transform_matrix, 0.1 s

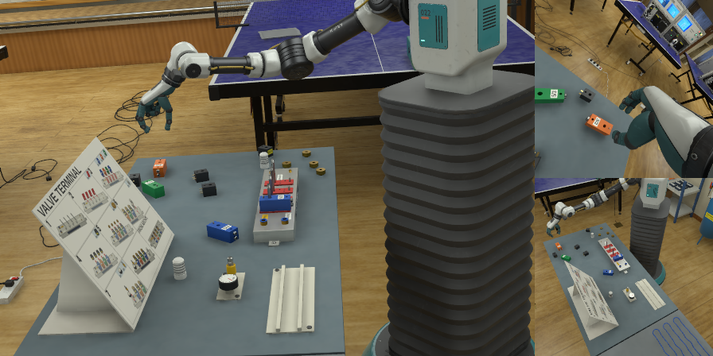R 470 -696 141, 1 0 -100, 75 -66 0, 44, tips 15 18 124, 23 77 126, 6 76 125, -10 40 66, -21 39 59. Base. Camera 1618 1171 795, -59 -72 -36, -75 66 -9
matrix: 0.661 0.751 0.007 0.470 0.751 -0.661 0.003 -0.696 0.007 0.004 -1.000 0.141; gripper: 0.044; thumb: 0.015 0.018 0.124; index: 0.023 0.077 0.126; middle: 0.006 0.076 0.125; ring: -0.010 0.040 0.066; little: -0.021 0.039 0.059
base: 0.000 0.000 0.000

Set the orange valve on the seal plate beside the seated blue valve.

matrix: 0.660 0.751 0.007 0.470 0.751 -0.660 0.002 -0.696 0.006 0.004 -1.000 0.138
